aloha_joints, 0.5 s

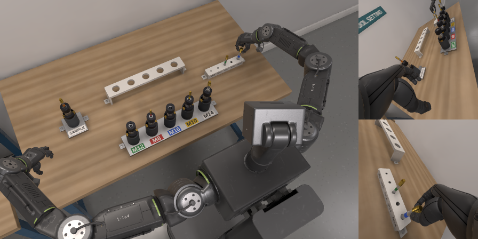R joints 87 58 -108 60 126 -41 -45, 613 -423 100, 0 0 -100, 87 50 0, 4, tips 13 27 104, 14 51 105, 6 37 56, -8 34 50, -18 34 45. L joints 122 86 -126 67 129 -73 -72, 444 564 202, 0 0 -100, -70 71 0, 51, tips 13 -8 105, 20 -71 105, 5 -71 106, -8 -34 56, -18 -33 50. Torso joints 773. Base. Camera -79 367 1284, 38 -26 -89, -48 -87 5
[2.121, 1.498, -2.192, 1.163, 2.246, -1.271, -1.248, 0.63, 0.013, -0.008, 0.105, 0.020, -0.071, 0.105, 0.005, -0.071, 0.106, -0.008, -0.034, 0.056, -0.018, -0.033, 0.050, 1.525, 1.016, -1.891, 1.048, 2.201, -0.718, -0.786, 0.05, 0.013, 0.027, 0.104, 0.014, 0.051, 0.105, 0.006, 0.037, 0.056, -0.008, 0.034, 0.050, -0.018, 0.034, 0.045, 0.773, 0.000, 0.000, 0.000]

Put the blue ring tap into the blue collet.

[2.121, 1.499, -2.192, 1.164, 2.245, -1.271, -1.248, 0.64, 0.013, -0.007, 0.105, 0.020, -0.071, 0.105, 0.005, -0.072, 0.106, -0.008, -0.034, 0.056, -0.018, -0.033, 0.049, 1.554, 1.027, -1.894, 1.064, 2.183, -0.737, -0.763, 0.00, 0.014, 0.035, 0.102, 0.015, 0.043, 0.103, 0.006, 0.038, 0.054, -0.009, 0.035, 0.049, -0.017, 0.034, 0.044, 0.773, 0.000, 0.000, 0.000]
